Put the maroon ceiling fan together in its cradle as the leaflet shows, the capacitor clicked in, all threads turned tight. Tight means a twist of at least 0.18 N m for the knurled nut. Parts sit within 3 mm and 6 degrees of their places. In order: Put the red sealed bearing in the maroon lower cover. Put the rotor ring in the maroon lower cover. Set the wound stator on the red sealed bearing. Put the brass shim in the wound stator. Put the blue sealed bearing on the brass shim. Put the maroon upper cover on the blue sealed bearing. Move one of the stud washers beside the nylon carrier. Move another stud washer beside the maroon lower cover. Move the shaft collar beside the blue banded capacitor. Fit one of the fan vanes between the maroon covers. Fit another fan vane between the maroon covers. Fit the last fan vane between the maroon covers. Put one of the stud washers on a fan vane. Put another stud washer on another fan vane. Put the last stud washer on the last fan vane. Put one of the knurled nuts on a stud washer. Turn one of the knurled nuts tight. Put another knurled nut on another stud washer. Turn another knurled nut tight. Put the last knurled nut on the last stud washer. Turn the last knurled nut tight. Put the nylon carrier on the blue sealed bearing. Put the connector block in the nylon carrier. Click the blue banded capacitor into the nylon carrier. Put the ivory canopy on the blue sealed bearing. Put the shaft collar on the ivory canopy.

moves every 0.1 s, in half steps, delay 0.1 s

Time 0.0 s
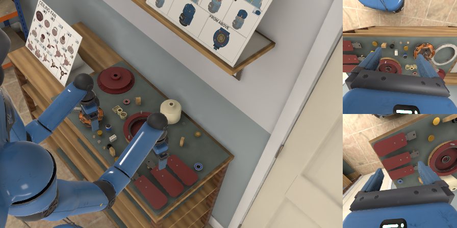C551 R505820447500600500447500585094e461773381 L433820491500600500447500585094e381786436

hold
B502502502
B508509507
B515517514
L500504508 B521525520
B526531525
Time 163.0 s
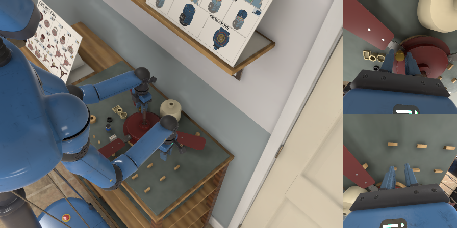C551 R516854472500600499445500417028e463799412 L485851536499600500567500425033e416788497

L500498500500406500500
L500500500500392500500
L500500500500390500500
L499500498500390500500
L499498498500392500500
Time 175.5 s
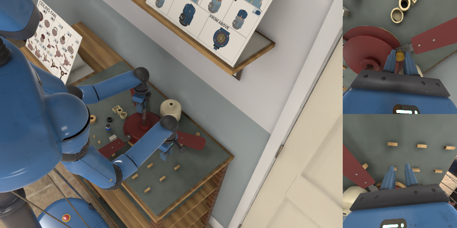C551 R516854471500600500445500417028e463799412 L485852536500600499562501579024e416788497

L500500500500610500500
L500500500500610500500
L500500500500608500500
L500500500500608500500
L500500500500610500500
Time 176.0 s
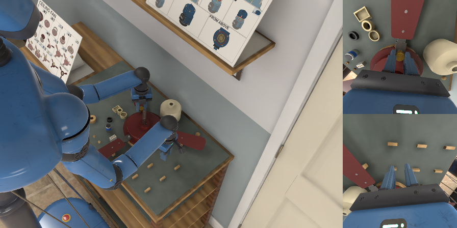C551 R516854472500600500445500417028e463799412 L485852536499600499599501486024e416788497

L500500500500610500500
L498500501499602498510
L498500501499562498509
L500500500500522500500
hold
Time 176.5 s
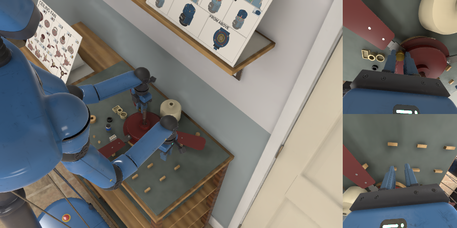C551 R516854471500600500445500417028e463799412 L485852536499600499567500426033e416788497

hold
hold
hold
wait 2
L498498499500456500500
L498498499500414500500
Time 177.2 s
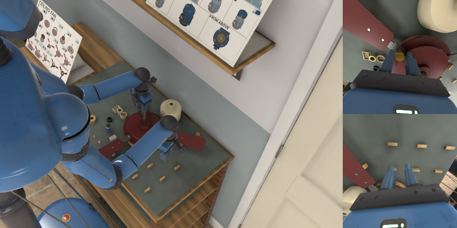C551 R516854472500600499445500417028e463799412 L485852536499600499576500435033e416788497

L500500500500400500500
L502500499500398500500
L500500500500398500500
L500498500500400500500
L500498500500400500500
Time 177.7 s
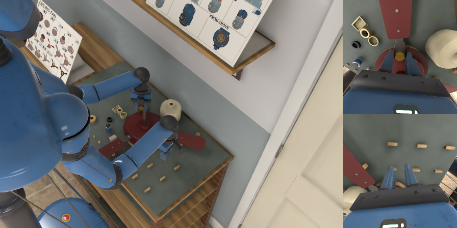C551 R516854472500600499445500417028e463799412 L485852536500600499599500516033e416788497

L500500500498398501500
L500500500498398501500
L500500500501398502500
L500500500501398502500
L500500500500400500500
